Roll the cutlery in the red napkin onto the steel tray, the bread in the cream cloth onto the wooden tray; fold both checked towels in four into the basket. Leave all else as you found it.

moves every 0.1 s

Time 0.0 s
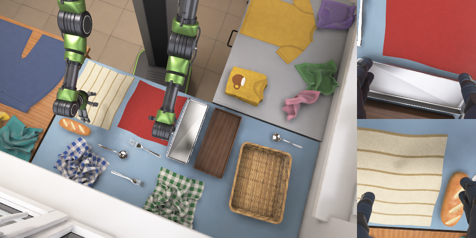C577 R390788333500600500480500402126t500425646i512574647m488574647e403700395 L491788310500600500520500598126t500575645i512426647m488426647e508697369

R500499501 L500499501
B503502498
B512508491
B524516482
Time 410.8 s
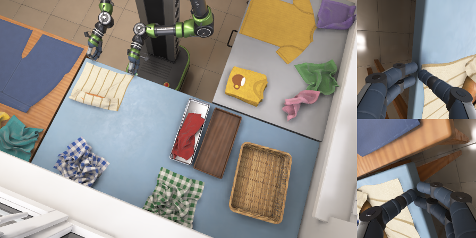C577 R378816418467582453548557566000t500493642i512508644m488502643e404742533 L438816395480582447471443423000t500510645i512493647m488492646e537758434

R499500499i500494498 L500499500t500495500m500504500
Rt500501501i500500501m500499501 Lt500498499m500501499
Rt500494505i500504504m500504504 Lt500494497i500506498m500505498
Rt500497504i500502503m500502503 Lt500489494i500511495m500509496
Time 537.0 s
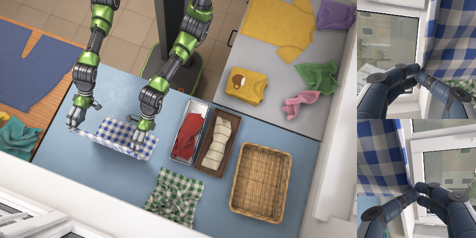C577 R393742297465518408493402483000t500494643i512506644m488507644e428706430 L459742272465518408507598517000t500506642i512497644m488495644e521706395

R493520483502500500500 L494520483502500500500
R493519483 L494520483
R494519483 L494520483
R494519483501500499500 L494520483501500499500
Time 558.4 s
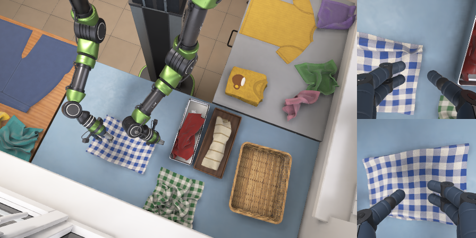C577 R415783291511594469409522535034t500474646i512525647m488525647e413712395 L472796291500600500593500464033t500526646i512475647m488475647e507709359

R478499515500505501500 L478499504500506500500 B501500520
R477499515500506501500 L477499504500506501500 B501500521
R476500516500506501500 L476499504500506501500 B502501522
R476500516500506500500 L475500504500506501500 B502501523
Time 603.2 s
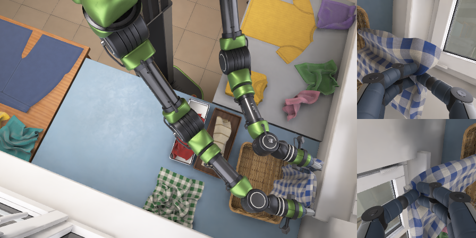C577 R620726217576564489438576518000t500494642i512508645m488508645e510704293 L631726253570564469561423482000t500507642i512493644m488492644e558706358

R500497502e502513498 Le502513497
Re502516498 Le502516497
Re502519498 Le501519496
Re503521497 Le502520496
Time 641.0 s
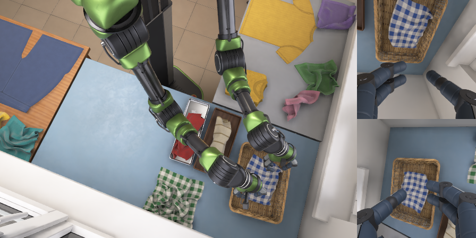C577 R570730231528589464405532505030t500476646i512523646m488523647e492729311 L600731255522589461596474494030t500524646i512476647m488477647e554710359

R447521519490493511500 L467521504491492512500
R447521519491493510500 L468521504491492512500
R447521519491493510500 L468521504491492512500
R447521519490493510500 L468521504492492512500
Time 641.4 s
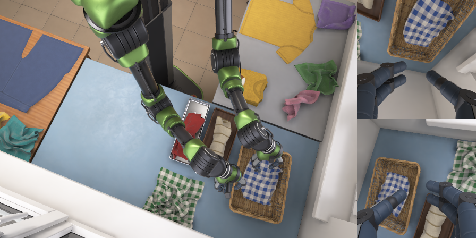C577 R553737236522587457403522495030t500476646i512523646m488523647e482735320 L590737256514588454599487505030t500524646i512476647m488477647e551714362

R447521518490493510500t500499500i500501500m500501500 L467521504492493512500t500501500m500499500
R447521519490493510500 L468521503492493512500
R447521519490493510500 L467521504491493512500
R447521519490493511500 L468521503491492512500
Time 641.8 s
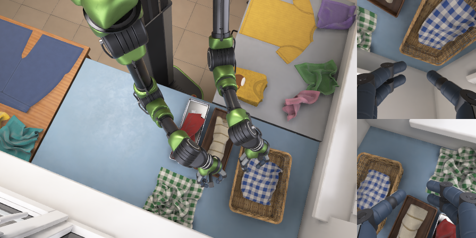C577 R538743241517585450402512487031t500475646i512524646m488524647e473740332 L581743256508585448599498512031t500525646i512476647m488477647e548718366

R447521519490493511500 L468521504491492513500
R447521518490493511500 L468521504491492513500
R449521518491493510500 L469520504492493512500
R453519517492494509500 L471519503493493511500
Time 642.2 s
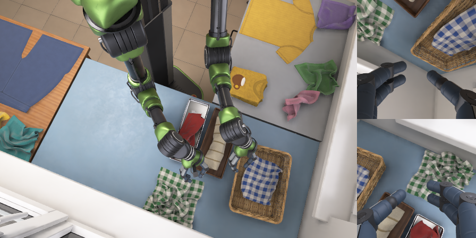C577 R519751247512580441403497477032t500475646i512524646m488524647e464742345 L569751257501580439597515521031t500525646i512476647m488476647e545722370

R462516515493495507500 L476516503494494509500
R472511511494496506500 L482511502495496507500
R482507507 L489507502
hold
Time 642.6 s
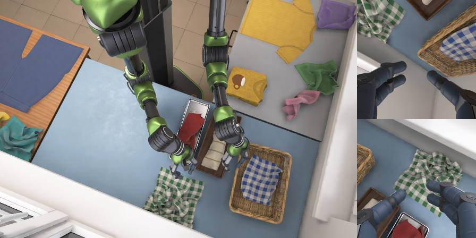C577 R510755250510577437404490474032t500475646i512524646m488524647e460742355 L563755257498576436594523524031t500525646i512476647m488476647e543724373

hold
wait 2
R500499502
L501499503500499500500
R502499503500499500500 L502499503 B500500498
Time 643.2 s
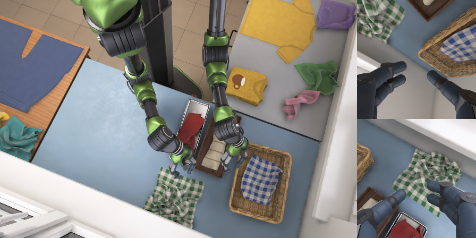C577 R510755250509577437404490473032t500475646i512524646m488524647e460742356 L563755257498576435594523524031t500525646i512476647m488476647e543725373

R504499503 L503499504 B500499497
R505499503 L505499505500499500500 B501499496
R507499504500499500500 L507499506 B501499495
R509499504500498500500 L509499507500498500500 B501499493
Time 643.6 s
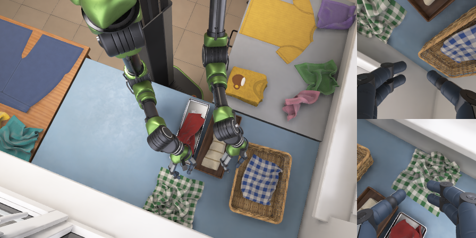C577 R509755250509577437404490474032t500475646i512524646m488524647e459742356 L563755256498576436594523524031t500525646i512476647m488476647e543725373

R511499505 L511499509 B501498492
R512499506500498500500 L511499511499497500500 B501498491
R513499507500497500500 L513499512 B501498490
R515499507500497500500 L514499513500497500500 B502498489
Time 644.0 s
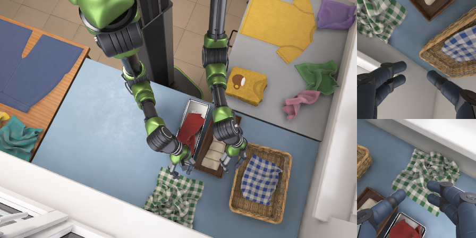C577 R509755249509577437404490474032t500475646i512524646m488524647e458742355 L562755256498576435594524524031t500525646i512476647m488476647e543726373

R517499508500497500500 L516499514500497500500 B502498488
R519499508500496500500 L518499515500496500500 B502498487
R520499509500496500500 L520500516500496500500 B502497486
R522499510499496500500 L520499517500496500500 B502497485
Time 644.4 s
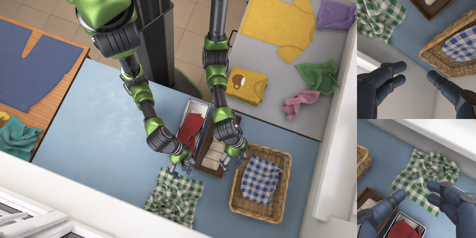C577 R508755249509577437404489474032t500475646i512524646m488524647e456742354 L562755256497576435594524524031t500525646i512476647m488476647e543728372

R523499510500496500500 L521499517500496500500 B502497484
R524499511500495500500 L523499519500495500500 B502497483
R526499512500495500500 L525499520500495500500 B502496482
R527500512500495500500 L526499521500495500500 B503496482
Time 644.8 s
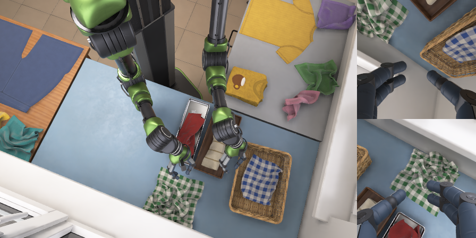C577 R508755249508577437404489474032t500475646i512524646m488524647e453742353 L561755256497576435594524524031t500525646i512476647m488476647e543730371

R528500512500495499500 L527500522500495500500 B503496481
R530499512500494499500 L528500523500495500500 B503496480
R531499513500494499500 L529499523500494500500 B503496479
R531498513500494500500 L529499525500494500500 B503496478
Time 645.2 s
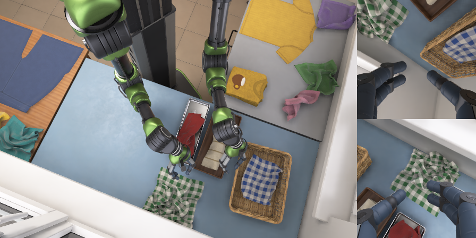C577 R508755249509577437404490474032t500475646i512524646m488524647e450742351 L561755255497576435594524523031t500525646i512476647m488476647e543733370

R532499514500494500500 L531499525500494500500 B503496477
R533499514500494500500 L531500526500494500500 B503496477
R534499514500493500500 L532499525500493499500 B503496477
R535499514500493500500 L533499526500493499500 B503495477
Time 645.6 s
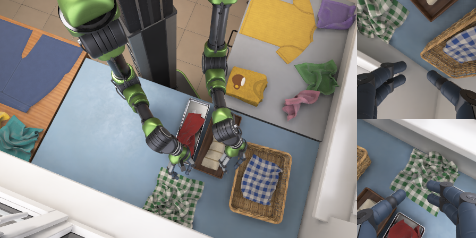C577 R508755249508577437404490475032t500475646i512524646m488524647e447742350 L561755255497576435594524523031t500525646i512476647m488476647e543735370

R535499515500493500500 L534499527500493500500 B503495476
R536499515500493500500 L534500527500493500500 B503495475
R536500515500493499500 L534499527500493500500 B503495475
R537499516500493499500 L534499528500493500500 B503495475
